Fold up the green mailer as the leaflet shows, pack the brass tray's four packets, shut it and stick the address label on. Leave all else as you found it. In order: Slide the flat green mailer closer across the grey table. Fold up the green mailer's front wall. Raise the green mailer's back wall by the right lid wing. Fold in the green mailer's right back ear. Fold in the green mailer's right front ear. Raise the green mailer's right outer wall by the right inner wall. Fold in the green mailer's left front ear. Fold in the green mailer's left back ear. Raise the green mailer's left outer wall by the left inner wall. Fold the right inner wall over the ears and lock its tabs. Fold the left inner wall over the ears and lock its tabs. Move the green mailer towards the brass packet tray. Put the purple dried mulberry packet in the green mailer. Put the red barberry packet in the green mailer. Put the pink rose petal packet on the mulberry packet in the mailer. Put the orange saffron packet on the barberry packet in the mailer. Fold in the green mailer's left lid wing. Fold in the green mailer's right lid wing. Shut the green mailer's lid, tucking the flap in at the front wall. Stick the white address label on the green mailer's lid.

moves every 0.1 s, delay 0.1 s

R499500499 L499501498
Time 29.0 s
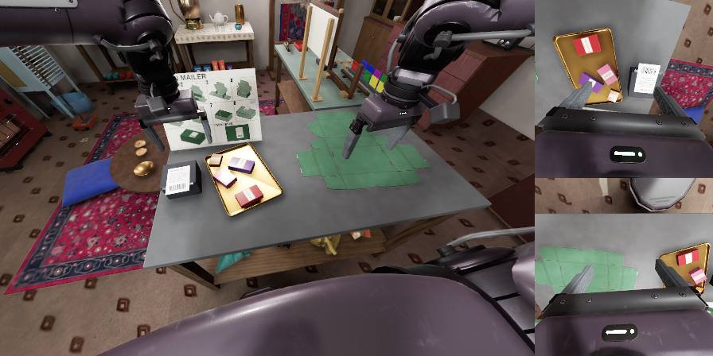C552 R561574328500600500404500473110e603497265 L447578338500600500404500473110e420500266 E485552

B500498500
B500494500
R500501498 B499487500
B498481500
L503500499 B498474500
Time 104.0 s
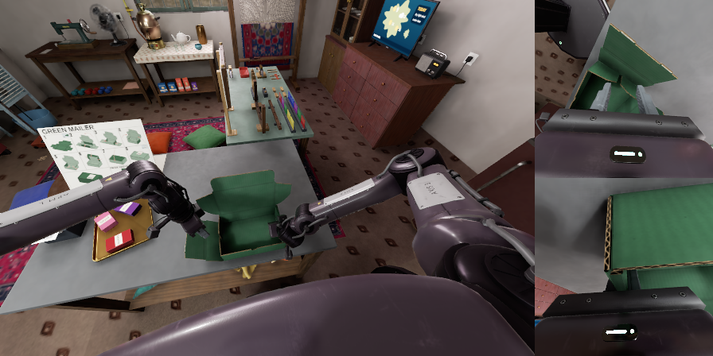C552 R514680331489583554402500479009e588577315 L444651310517599501432511572045e387565261 E485552

L487496499498483495500
L487498499498483494500
L485500498497483494500
L484502498496483493500
L483504499495483493500
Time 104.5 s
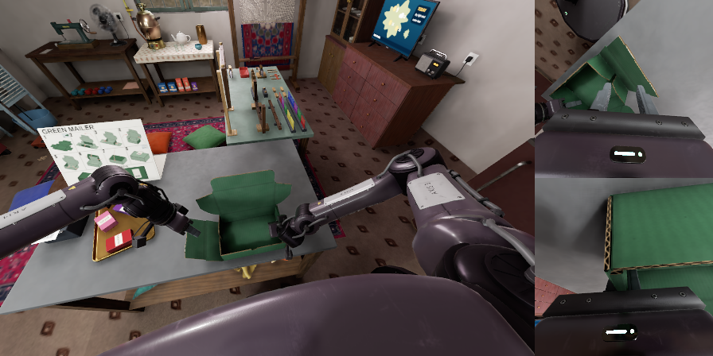C552 R514680331489583554402500479009e588577315 L435649308528596504413524543045e380564247 E485552

L483505499495483493500
L483506499495484493500
L483507499495484492500
L483506499495484492500
L482507499494484493500
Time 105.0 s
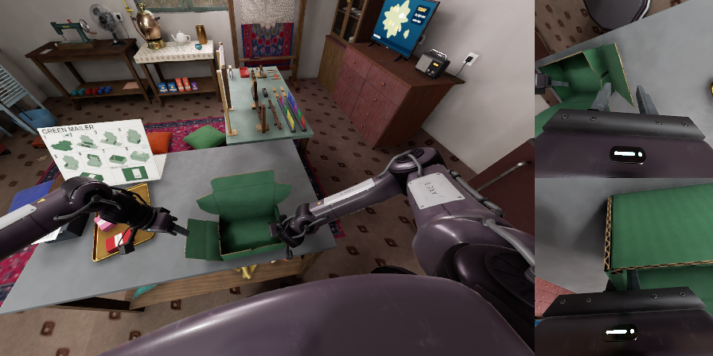C552 R514680331489583554402500479009e588577315 L426651306540591506409539511045e377565238 E485552

L483507499494484493500
L483507499495484492500
L484506500495485493500
L490504500497490496500
hold
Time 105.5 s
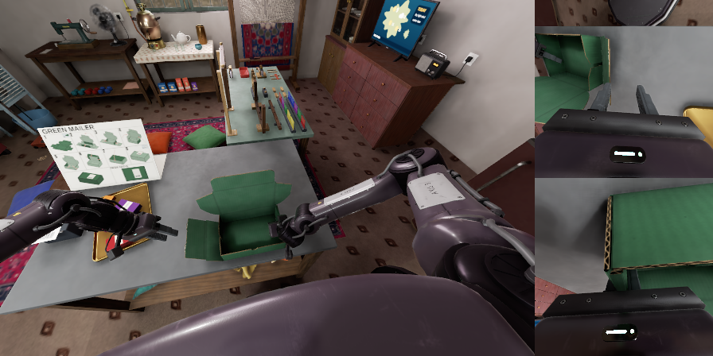C552 R514680331489583554402500479009e588577315 L417654305549587510415550483045e376565232 E485552

hold
L501502502
L502505502500500499500
L506519500501500495500
L512532499501499490500
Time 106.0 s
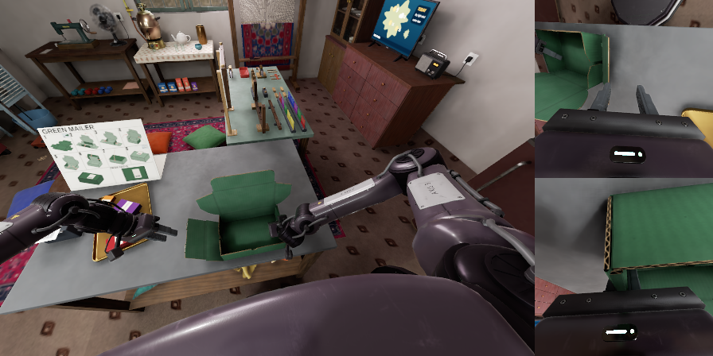C552 R514680331489583554402500479009e588577315 L418657305552585511417553483045e376567232 E485552

L518529501501499491500
L524517504502499494500
L527502506501499497500
L529491506
L530485508
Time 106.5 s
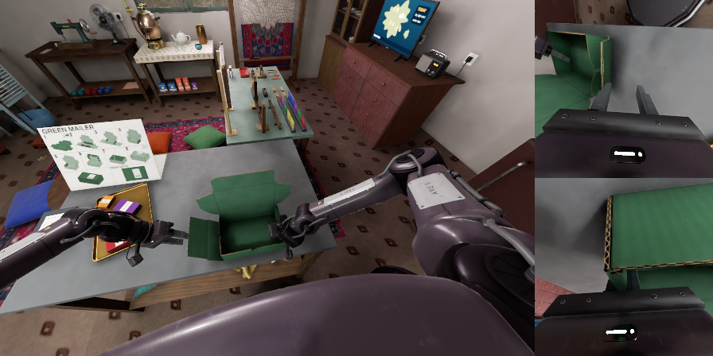C552 R514680331489583554402500479009e588577315 L431663307560579514423562483045e378572234 E485552

L530486508e499494502
L531493508
L533501509
L533508508
L530513508
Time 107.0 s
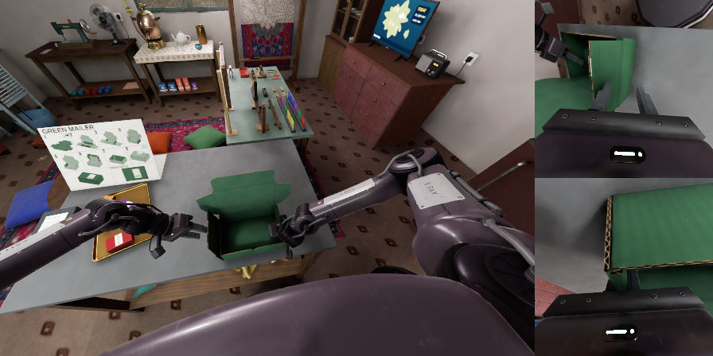C552 R514680331489583554402500479009e588577315 L447660311560579513423562483045e380574241 E485552

L526517507
L521518505500500501500
L516515505500499506500
L512513505499499512500
L510509505498499516500
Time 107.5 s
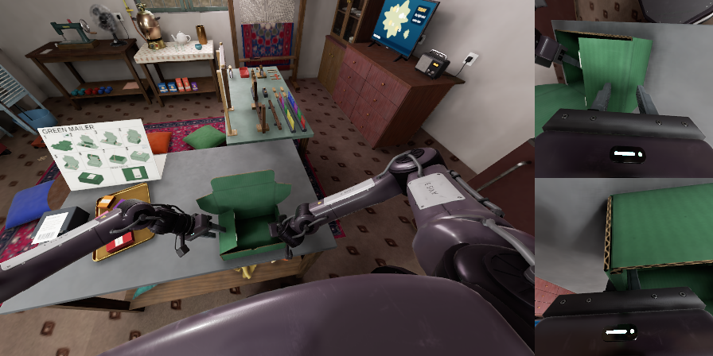C552 R514680332489583554402500480009e588577315 L458666313553583514419555482044e385580248 E485552

L509507506499499518500
L507507506500499518500
L504508505500498518500e511497520
L503509505502498518500
L502511506504498518500
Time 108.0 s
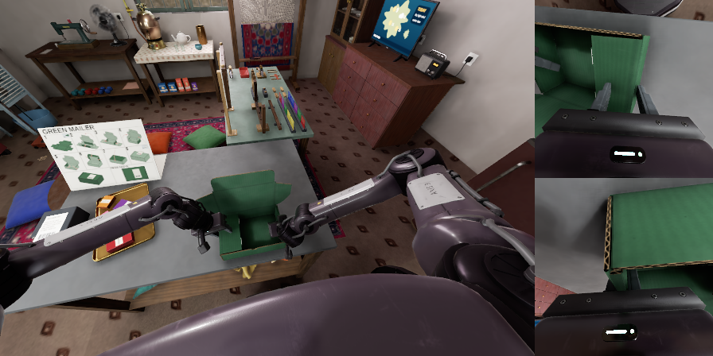C552 R514681332489583554402500480009e588577315 L460669315523596515405525479045e392581261 E485552

L502513507507498516500
L501514508509498514500
L501514507511498511500
L501514507513499509500
L501514507515500507497e495503493
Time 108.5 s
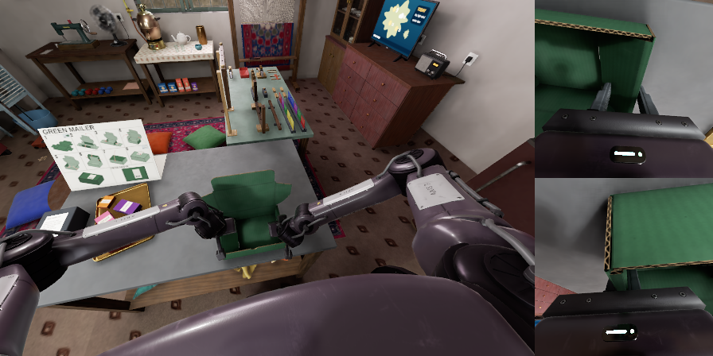C552 R514681332489583555402500480009e587577315 L460674318496595532402503478045e399585267 E485552

L501514508516500505508e492500492
L501513508517499505500e493497495
L500511507516499505500e495493499
L501508504510500502500e496493500
Le496495499
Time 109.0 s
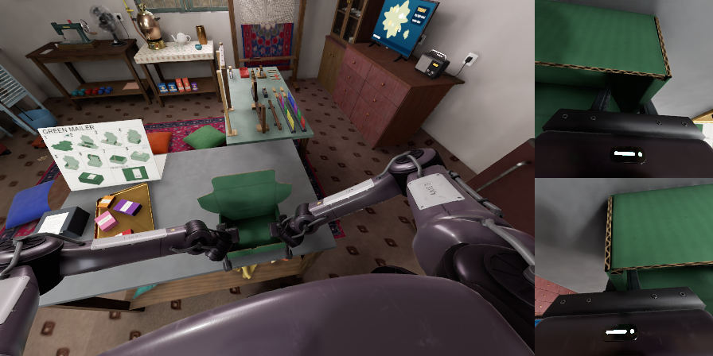C552 R514680332490583555402501480009e588577315 L459678320488582556402500479044e399584267 E485552

hold
hold
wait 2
L497503501499499501490
L493503500499500501490
L491503500500500500490
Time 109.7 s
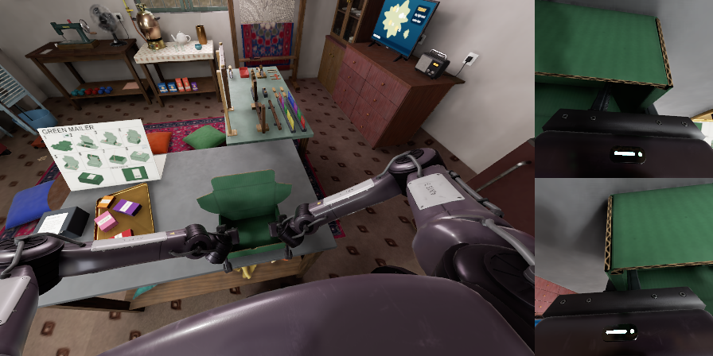C552 R514680332489583555402500480009e587577315 L458678320488582556402500479044e398584266 E485552

L491502500
hold
L497501501500500501475
hold
hold
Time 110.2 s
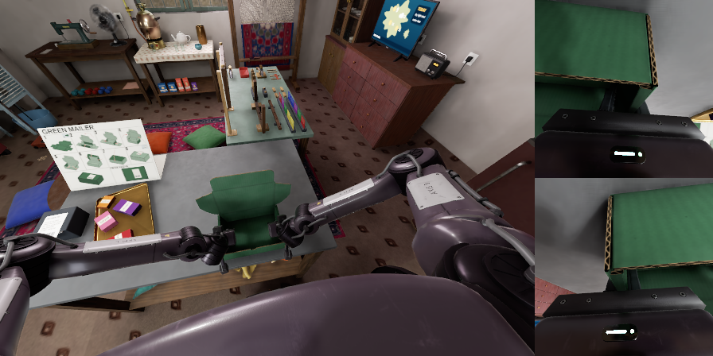C552 R514680332488583555402500480009e588577315 L456678319489581557402501479020e396582266 E485552

hold
R501502502500500500500 L502502502500500500494
hold
R500503501
hold
